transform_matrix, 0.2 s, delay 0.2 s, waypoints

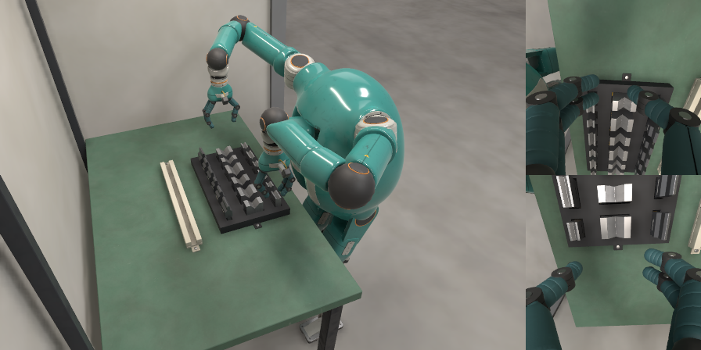R 319 -274 177, 1 1 -100, 100 0 1, 70, tips 0 -44 145, 12 42 147, -12 42 147. L 298 161 174, -1 1 -100, 100 0 -1, 32, tips 0 25 145, 12 -24 147, -12 -24 147. Base. Camera 649 959 926, -29 -73 -62, -93 37 -1
right matrix: -0.005 1.000 0.008 0.319 1.000 0.004 0.008 -0.274 0.008 0.008 -1.000 0.177; gripper: 0.070; thumb: 0.000 -0.044 0.145; index: 0.012 0.042 0.147; middle: -0.012 0.042 0.147
left matrix: 0.002 1.000 -0.007 0.298 1.000 -0.002 0.008 0.161 0.008 -0.007 -1.000 0.174; gripper: 0.032; thumb: 0.000 0.025 0.145; index: 0.012 -0.024 0.147; middle: -0.012 -0.024 0.147
base: 0.000 0.000 0.000

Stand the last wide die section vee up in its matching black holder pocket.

right matrix: 0.004 1.000 0.006 0.318 1.000 -0.004 -0.003 -0.324 -0.003 0.006 -1.000 0.177; thumb: 0.000 -0.045 0.145; index: 0.012 0.043 0.147; middle: -0.012 0.043 0.147
left matrix: 0.002 1.000 -0.006 0.298 1.000 -0.002 0.009 0.161 0.009 -0.006 -1.000 0.174; thumb: 0.000 0.024 0.145
